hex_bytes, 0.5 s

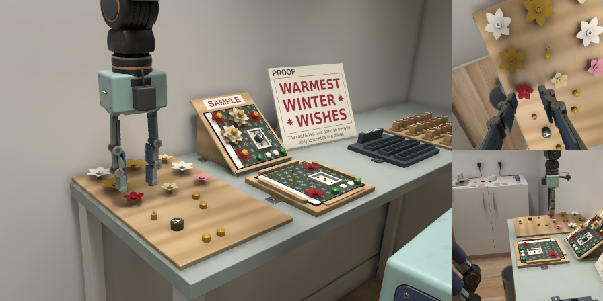R -144 301 696, 1 100 -1, 81 0 59, 44. Base. Camera 363, 1 34 94, 100 -4 0

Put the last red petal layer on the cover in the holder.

8117D7831805800859AE2800800800
